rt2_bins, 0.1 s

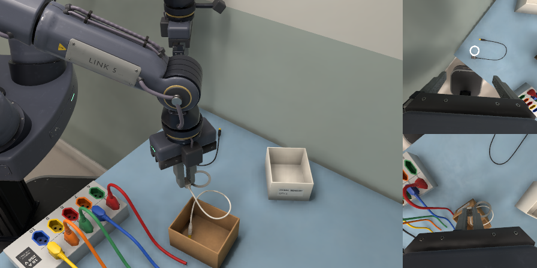R 541 -323 120, 0 0 -100, 86 51 0, 11. L 514 -12 189, 0 0 -100, 0 -100 0, 110. Camera 596 -797 670, -3 74 -67, 100 4 -1

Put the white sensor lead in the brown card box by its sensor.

0 128 129 125 128 127 98 255 128 128 128 128 128 128 0
